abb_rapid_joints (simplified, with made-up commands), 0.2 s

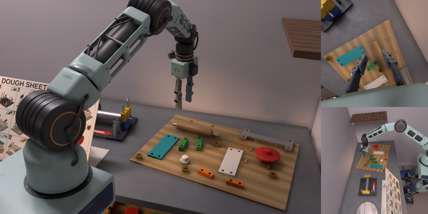R joints 12 55 21 64 -19 57 -70, 702 -11 966, 13 2 -99, 97 -20 12, 55. Torso joints 408. Base. Camera -392 -474 1509, 80 41 -44, 47 -88 2
MoveAbsJ [12.5,54.9,21.3,63.8,-19.0,57.0,-70.0], v10, fine, tool0;
g_MoveTo 54.8;
Set_torso [408.3];
Set_base [0.0,0.0,0.0];

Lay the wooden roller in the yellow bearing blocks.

MoveAbsJ [14.5,61.5,22.5,56.8,-21.5,58.2,-82.1], v300, fine, tool0;
g_MoveTo 57.8;
Set_base [-0.2,0.2,0.0];
